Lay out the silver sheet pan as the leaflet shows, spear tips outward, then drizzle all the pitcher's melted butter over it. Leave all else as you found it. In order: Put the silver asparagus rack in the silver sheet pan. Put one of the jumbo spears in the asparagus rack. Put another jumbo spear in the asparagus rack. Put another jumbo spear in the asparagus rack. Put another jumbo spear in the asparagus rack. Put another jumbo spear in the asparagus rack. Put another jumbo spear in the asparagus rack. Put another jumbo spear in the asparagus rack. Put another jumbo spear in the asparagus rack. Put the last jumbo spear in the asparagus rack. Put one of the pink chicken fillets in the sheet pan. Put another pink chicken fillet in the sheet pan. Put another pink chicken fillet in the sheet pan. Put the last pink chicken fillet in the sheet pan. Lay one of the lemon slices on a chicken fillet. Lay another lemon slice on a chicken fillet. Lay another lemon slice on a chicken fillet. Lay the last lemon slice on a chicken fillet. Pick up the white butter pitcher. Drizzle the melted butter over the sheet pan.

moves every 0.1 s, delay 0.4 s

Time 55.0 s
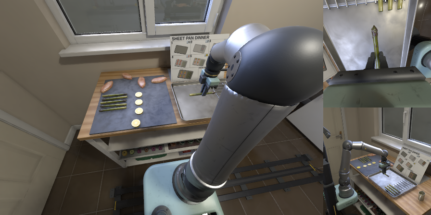C551 R562606362500600500514500401012e536517280 E492551

R552511510501499500500e523512524
R550515509
R541517507
R530517506
R516511503
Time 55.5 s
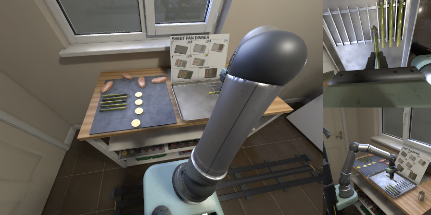C551 R591608367500600500515500401012e544522293 E492551

R505504500
hold
hold
hold
hold
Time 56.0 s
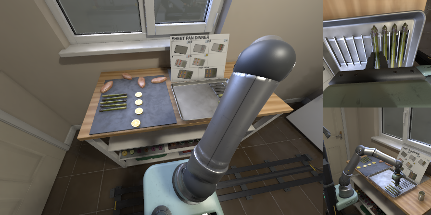C551 R608615370500600500515500401012e554528303 E492551

R499509501
R499517502
R499516502
R500510500
R500505500
R500502500500500500510
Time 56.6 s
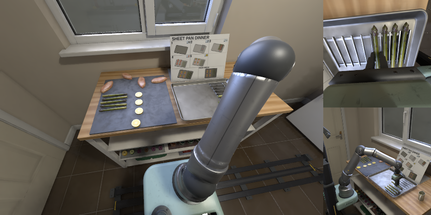C551 R607618370500600500515500401012e554528303 E492551

R500500500500500500507
hold
hold
hold
hold
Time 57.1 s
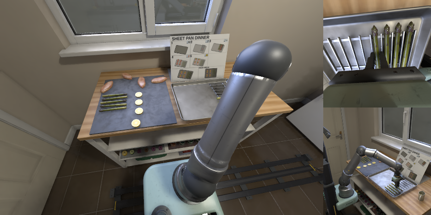C551 R607622371500600500515500401023e555529305 E492551

R498482500
R494464499
R480461497
R465469495499500500503
R454481494
R449490493500500500500
R447496493
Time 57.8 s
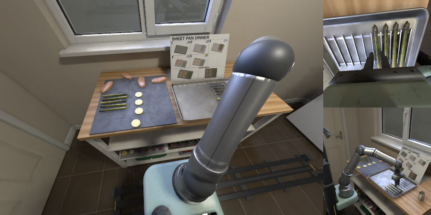C551 R606614371500600501515501401019e553528302 E492551

R446499493
R446501493
R446500492
R446499493
R447500493
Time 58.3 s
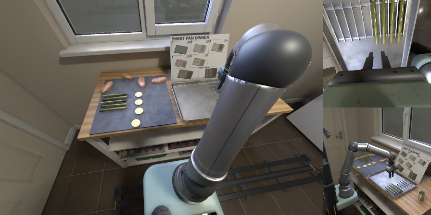C551 R581604367500600500515500401022e542520290 E492551

R447500493
R447500493
R446500493
R446500493
R447500493
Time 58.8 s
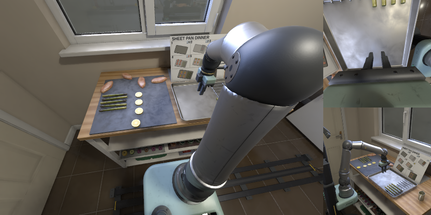C551 R552604363500600500515500401022e535517279 E492551

R447500493
R446500493
R446500493
R447500493
R447500493
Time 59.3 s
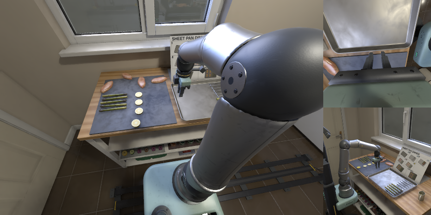C551 R522604359500600500515500401022e531516274 E492551

R446500493
R447501493
R447500493
R446500493
R446500493500499500500
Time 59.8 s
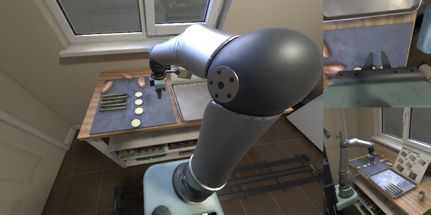C551 R492604355500600500515500401022e526517276 E492551

R447500493
R447500493
R446501493
R446504493
R448507493
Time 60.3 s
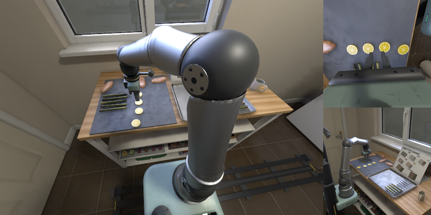C551 R463604351501600500516500401022e518519284 E492551

R456509494e477515517
R467511496
R483507498
R494503498
hold
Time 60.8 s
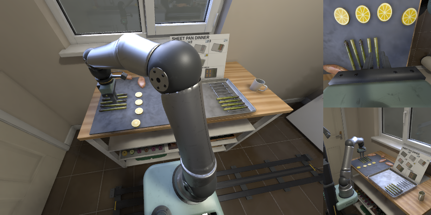C551 R433606347501600500516500401022e503526294 E492551

R500500500
R501502501
R503513501
R505525502
R504527502
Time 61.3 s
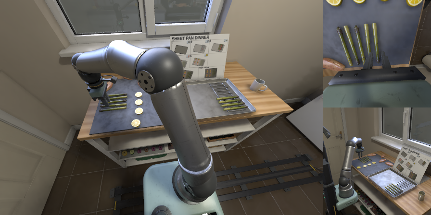C551 R424609346501600500516500401022e498530298 E492551

R502523501
R500517500
R500511500
R500505500
hold
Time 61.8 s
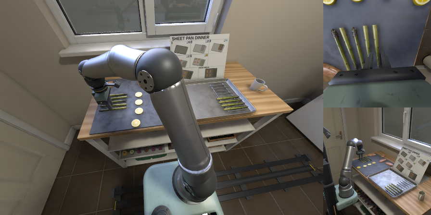C551 R426618346500600500516500401022e497531299 E492551

R500500500
R500500500500500500495
hold
hold
R500500500500500500495
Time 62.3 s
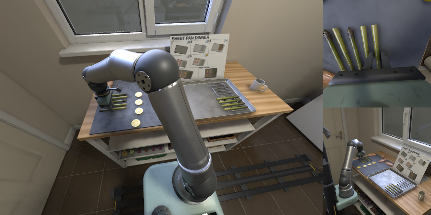C551 R426623346500600500516500401022e496532300 E492551

hold
R500500500500500500496
hold
R500500500500500500496
hold
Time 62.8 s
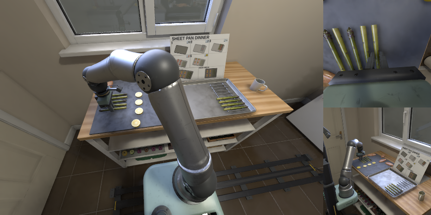C551 R426623346500600500516500401013e496532300 E492551

hold
R501483500500499500500
R504467500500496500500
R514464502500490500500
R523473504500485500500
R531481505500482500500
R535488506500481500500
R538494507499482500500
R538497506499482500500
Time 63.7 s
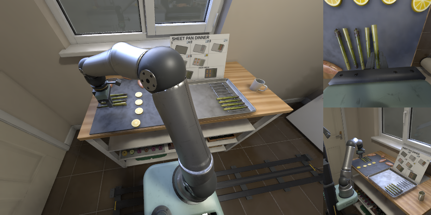C551 R428612347500600500524500403012e500529297 E492551

R538499506500481499500
R538500506500481499500
R538500507500482500500
R538499507500482500500
R538499506500481500500
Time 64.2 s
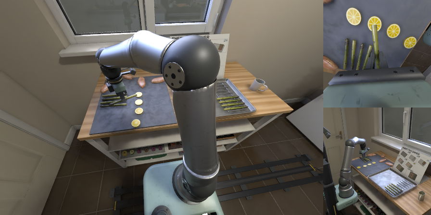C551 R447606350499600500555500417012e513523291 E492551

R538500506500481499500
R539500507500482499500
R538500507500482500500
R538500507500482500500
R539500506500481500500
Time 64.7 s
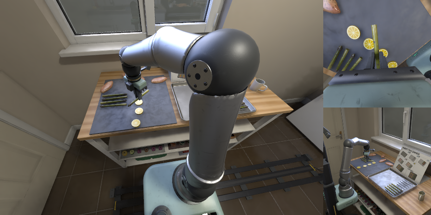C551 R469606354499600500581501442012e521519285 E492551

R539500506500481499500
R538500506500482499500
R538500507500482500500
R538500507500481500500
R538500506500481500500
